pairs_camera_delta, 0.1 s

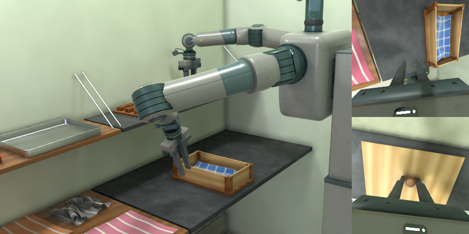R 75 -130 2156, 4 96 27, 65 -23 73, 41. L 36 209 1685, 26 83 50, 59 -54 60, 30. Base. Camera 816, -4 -96 -27

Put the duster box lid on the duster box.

R: position x=-1 y=+0 z=+0 rotation rx=+0.1 ry=-0.1 rz=+0.4 grip=-40 | base forward=+0 left=+0 turn_left=+0.0
